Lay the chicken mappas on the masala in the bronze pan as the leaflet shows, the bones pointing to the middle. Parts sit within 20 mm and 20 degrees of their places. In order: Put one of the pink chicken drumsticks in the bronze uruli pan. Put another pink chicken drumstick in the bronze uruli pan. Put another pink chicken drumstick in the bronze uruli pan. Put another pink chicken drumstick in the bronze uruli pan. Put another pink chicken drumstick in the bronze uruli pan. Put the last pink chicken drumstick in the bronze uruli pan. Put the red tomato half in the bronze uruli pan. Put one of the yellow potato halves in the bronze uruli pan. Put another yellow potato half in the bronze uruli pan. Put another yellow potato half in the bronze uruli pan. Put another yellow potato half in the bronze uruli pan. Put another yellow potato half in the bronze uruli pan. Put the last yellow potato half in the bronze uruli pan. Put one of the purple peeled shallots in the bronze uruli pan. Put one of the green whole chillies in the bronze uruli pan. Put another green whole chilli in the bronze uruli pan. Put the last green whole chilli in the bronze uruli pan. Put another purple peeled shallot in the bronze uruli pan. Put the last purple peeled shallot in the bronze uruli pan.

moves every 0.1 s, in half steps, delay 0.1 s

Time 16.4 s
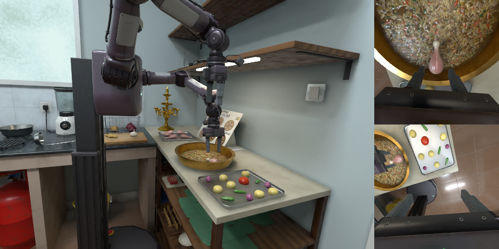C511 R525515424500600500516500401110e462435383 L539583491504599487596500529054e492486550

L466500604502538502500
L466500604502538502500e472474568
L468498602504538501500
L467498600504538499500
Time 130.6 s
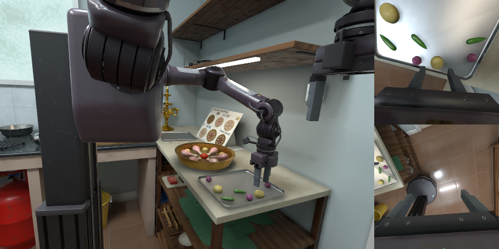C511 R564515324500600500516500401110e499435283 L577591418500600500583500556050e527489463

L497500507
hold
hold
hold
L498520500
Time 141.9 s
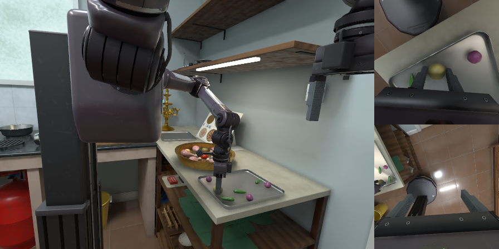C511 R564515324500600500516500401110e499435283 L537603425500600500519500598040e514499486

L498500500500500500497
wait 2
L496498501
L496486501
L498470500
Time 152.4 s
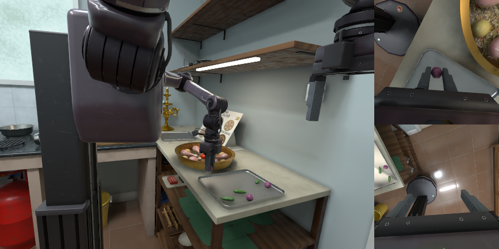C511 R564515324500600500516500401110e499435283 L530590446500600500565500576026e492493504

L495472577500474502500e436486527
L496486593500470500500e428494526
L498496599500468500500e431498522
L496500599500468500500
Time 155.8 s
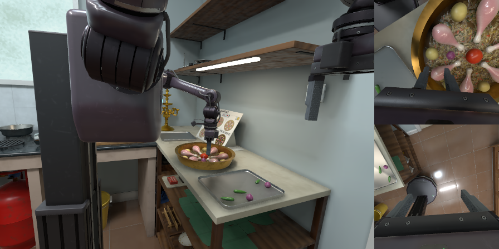C511 R563515324500600500516500401110e500435283 L534584480501600500517500599034e472490511

L540498395500496500500e594496464
L538498397e591496459
L538498397500496498500e589502449
L538498397e590492437
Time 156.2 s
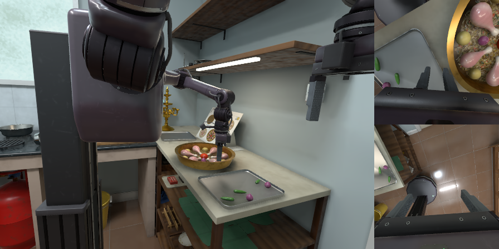C511 R564515324500600500516500401110e500435283 L544583457500600500515500599029e492489504

L538500397498496500500e588488427
L539504399e578496427
L533516411500496500500e568510427
L526526426
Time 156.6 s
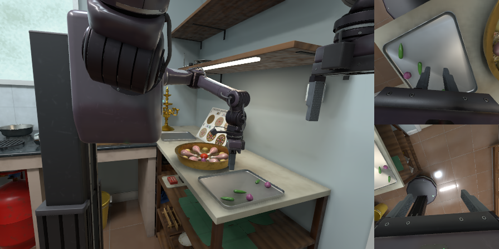C511 R564515324500600500516500401110e499435283 L553584434500600500512500599029e511488489

L518532451
L508530474
L502516489
L500504500
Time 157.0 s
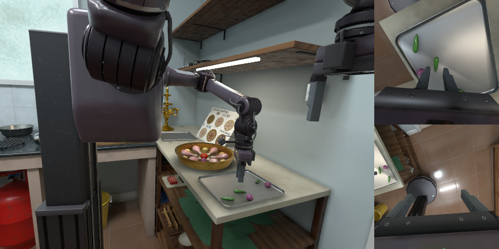C511 R564515324500600500516500401110e499435283 L557589423500600500510500599029e519492479

hold
hold
hold
hold
L497500503
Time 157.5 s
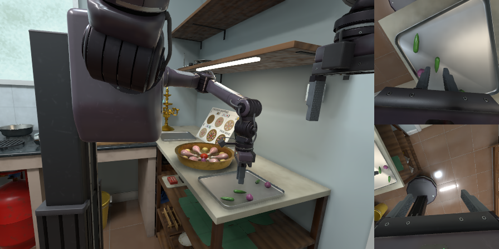C511 R564515324500600500516500401110e499435283 L558591422500600500510500599029e520493478

hold
hold
hold
L498518502
L498538502
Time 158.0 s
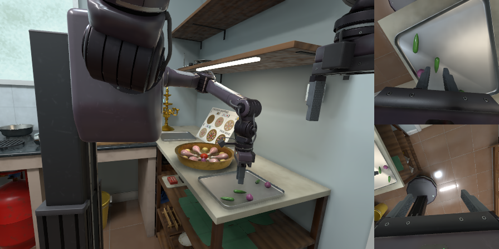C511 R564515324500600500516500401110e499435283 L558591422500600500510500599029e519493478

L496548501
L496544501500500500497
L498532500500500500496
L498522500
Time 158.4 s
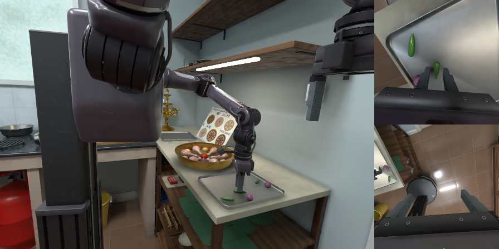C511 R564515324500600500516500401110e499435283 L557600422500600500510500599029e520498477

hold
L498502500500498498497
hold
L497498503500500500497
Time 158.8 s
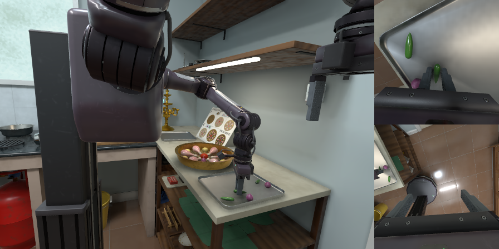C511 R564515324500600500516500401110e499435283 L558604422500600500510500600022e520500476

hold
L498498500500500500497
hold
L498500500500500500497
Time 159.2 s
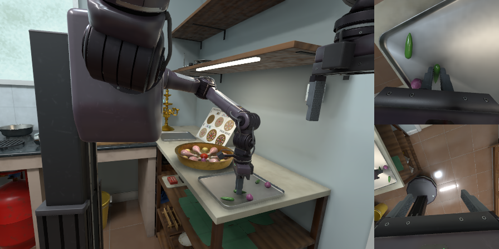C511 R564515324500600500516500401110e499435283 L557603422500600500510500600016e520500476

hold
L498500502500500500497
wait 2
L498498500
L498486500
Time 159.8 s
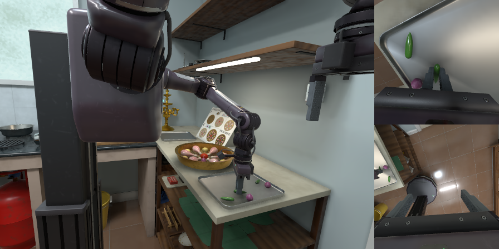C511 R564515324500600500516500401110e499435283 L558603422500600500510500600013e520500476

L498470500e502480502
L498454500e499472506
L496448501e496476509
L497466503e500482502
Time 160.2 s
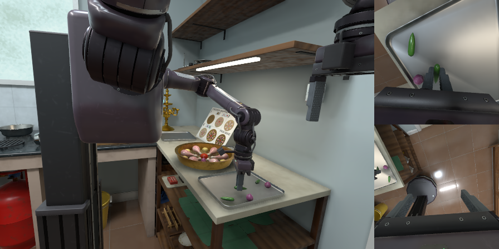C511 R564515324500600500516500401110e499435283 L558598422500600500510500600013e520496477

L498488500e502490498
L498498500e502504498
Le502504498
hold
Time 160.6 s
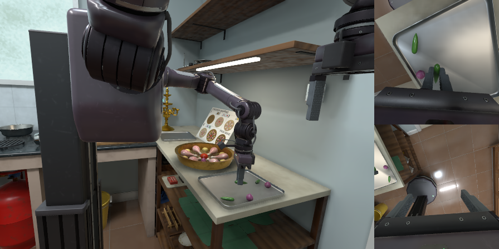C511 R564515324500600500516500401110e499435283 L558593422500600500510500600013e520494478

L498496502
L495480507
L494462518500502500500
L491456535500512500500
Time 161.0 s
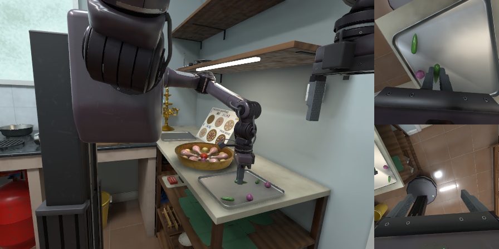C511 R564515324500600500516500401110e499435283 L557592423500600500510500600013e519493479

L487460550500522500500
L483472563498530500500
L482486574500536500500e459480546
L481494580500538500500e453482547
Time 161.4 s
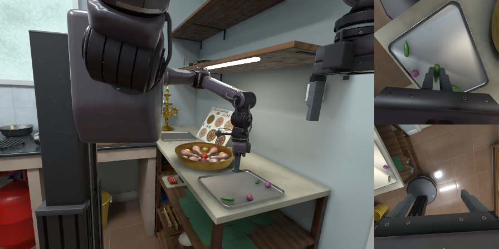C511 R564515324500600500516500401110e499435283 L555584433500600500525500597013e513488487

L480498582500536500500e452488544
L480500584500536500500e450492542
L480500584500538500500e449492538
L478500585500538500500e448496534
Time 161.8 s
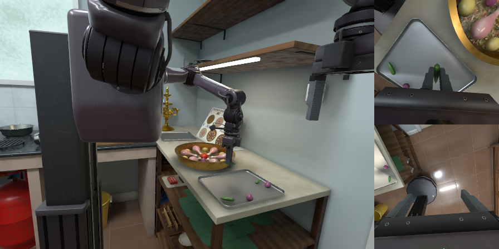C511 R564515324500600500516500401110e499435283 L551583451500600500551500586013e501485498

L480498584502536500500e448496532
L480498584502536500500e451498527
L480498584500538500500e452498523
L480498584500538500500
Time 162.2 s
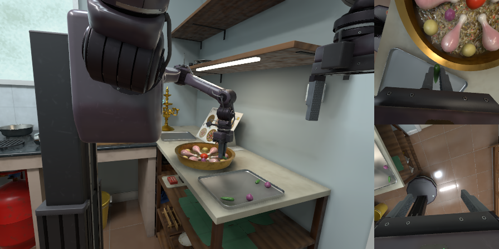C511 R563515324500600500516500401110e499435283 L547583470500600500573500569013e489484505

L480500584502538500500
L480498584502538500500
L480498582500538500500
L480498582500536500500
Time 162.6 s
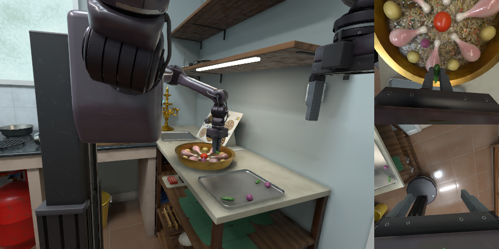C511 R563515324500600500516500401110e499435283 L543583489500600500589500545013e478485509

L480500582502536500500e477498505
L480500582502538500500
L483498580500538500500
L481504578500538500500
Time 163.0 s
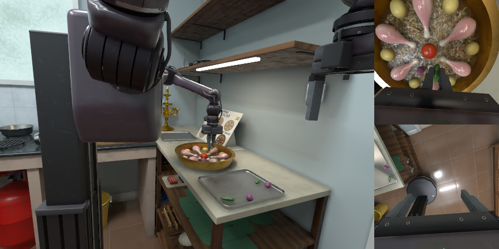C511 R563515324500600500516500401110e499435283 L538583507500600500598500519013e470485511

L482510574502536500500
L484530565502532500500e504516501
L486550554500526500500e515524501
L489560533500514500500
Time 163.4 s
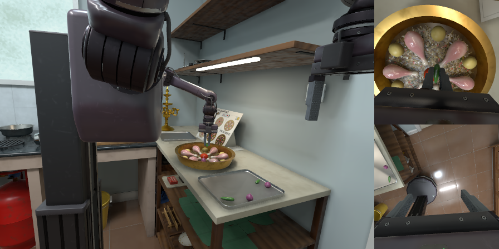C511 R563515324500600500516500401110e499435283 L535587524500600500600500492013e468487512

L497556513
L498542502
L498524498502500500508
hold
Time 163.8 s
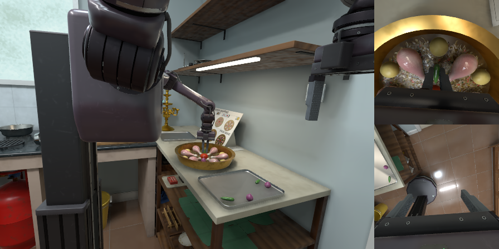C511 R564515324500600500516500401110e499435283 L534599529499600500599500486013e472491511

hold
hold
hold
L500498498
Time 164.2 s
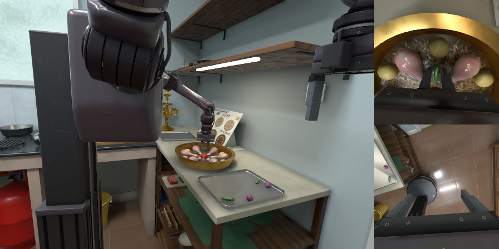C511 R563515324500600500516500401110e499435283 L533601529500600500599500486021e472492511

hold
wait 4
L499496496
hold
hold
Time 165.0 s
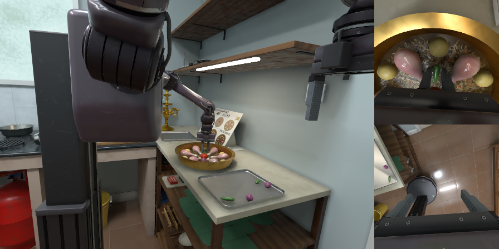C511 R563515324500600500516500401110e499435283 L534600529500600500599500486021e472492511

L497498497
hold
L498486498
L499466496
L504446489
L511428477500502500500
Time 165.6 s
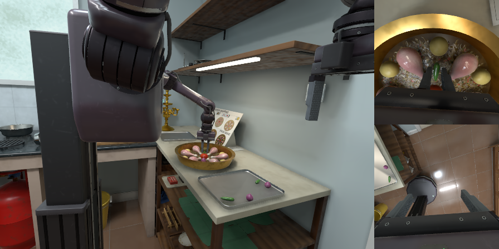C511 R564515324500600500516500401110e499435283 L534597528500600500599500486021e471491511

L525430455500506500500
L539452430500514500500
L552476412500518500504
L557490407500518500500
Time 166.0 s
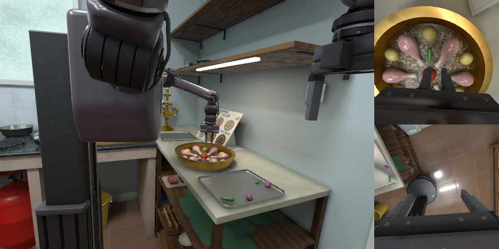C511 R563515324500600500516500401110e500435283 L539584519500600500598500480021e471488511

L557496405500518500500
L555498406500518500500
L553498406498518500500e573494469
L555498406498518500500e574492465
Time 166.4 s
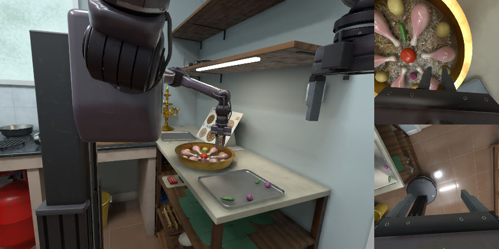C511 R564515324500600500516500401110e500435283 L551583502500600500595500469023e484487508

L555496408500516500500e575496459
L555498408500516500500e572500455
L555498408500518500500e571500449
L555498408500518500500e571500441
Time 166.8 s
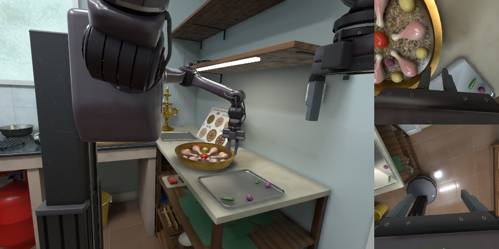C511 R564515324500600500516500401110e499435283 L565583479500600500589500455025e499486499

L555498408500516498500
L555500408500516498500
L549510415500518500500
L543522427500516500500
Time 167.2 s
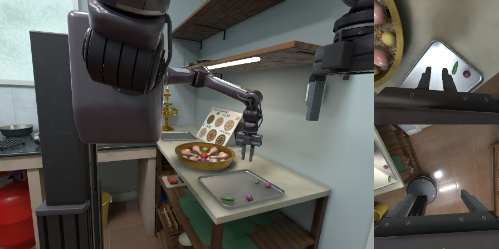C511 R564515324500600500516500401110e499435283 L578583458500600500583500444025e514487485

L532530444500512498500
L519532465
L507524486
hold
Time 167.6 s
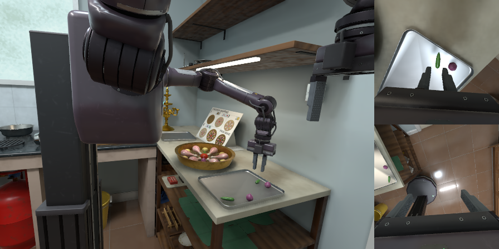C511 R564515324500600500516500401110e499435283 L586589446500600500577500436025e523491473

hold
L498498500
hold
L498510500
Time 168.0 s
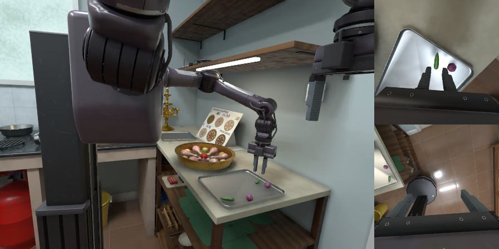C511 R563515324500600500516500401110e499435283 L586591445500600500577500436025e523492472

L497528503
L497542503
L496546501500502500500
L498538500500502500497
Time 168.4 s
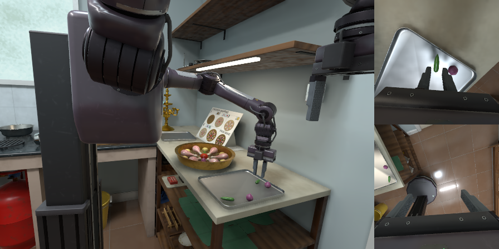C511 R564515324500600500516500401110e499435283 L586597445500600500577500437025e524495471

L498528500
L496516499500500500496
hold
hold
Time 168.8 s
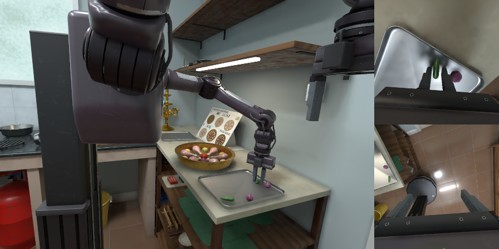C511 R564515324500600500516500401110e499435283 L586603445500600500577500436021e524499469

L497498503500500500497
hold
L498498500500500500497
hold
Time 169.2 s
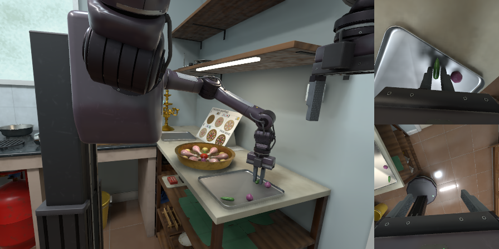C511 R564515324500600500516500401110e499435283 L586603445500600500577500436018e524499469

L498498500500500500497
L496500501
L496498501
L496486501
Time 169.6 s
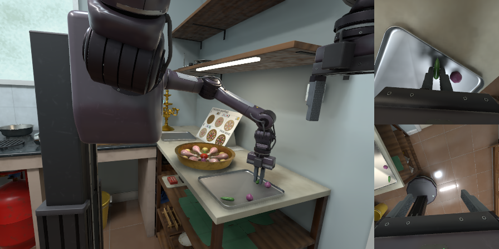C511 R564515324500600500516500401110e499435283 L586603445500600500577500436013e524499469

L498470500
L498454500e499474504
L496448501e499466504
L496464501e500482500
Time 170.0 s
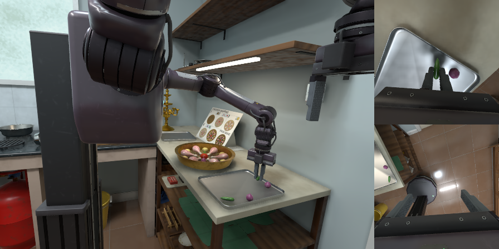C511 R564515324500600500516500401110e499435283 L586598445500600500577500436013e524496470

Le501500496
hold
hold
hold
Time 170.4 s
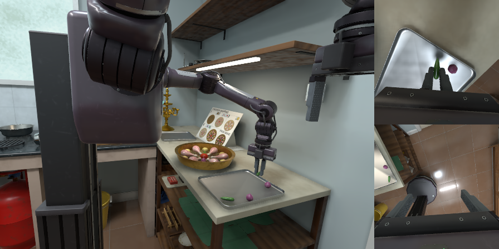C511 R563515324500600500516500401110e499435283 L586594445500600500577500436013e524493471

hold
L494500501
L495500503
L497500503
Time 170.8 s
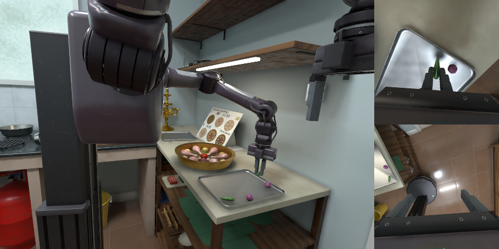C511 R564515324500600500516500401110e499435283 L586594445500600500577500436013e523493472

hold
hold
hold
L491478504
L482460512
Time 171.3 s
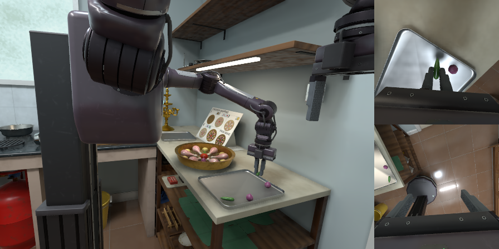C511 R564515324500600500516500401110e499435283 L586594446499600500577500436013e523493472

L464452531500506498500
L443456546500512500500
L425470560500514500500
L417488568498516500500e435478574
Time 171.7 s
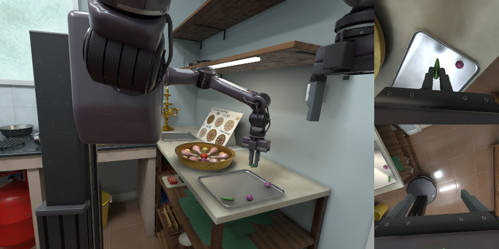C511 R564515324500600500516500401110e499435283 L579585451500600500574500432013e517487482

L413498571498518500500
L413498571500518500500
L413500569500518502500
L415500568500518502500
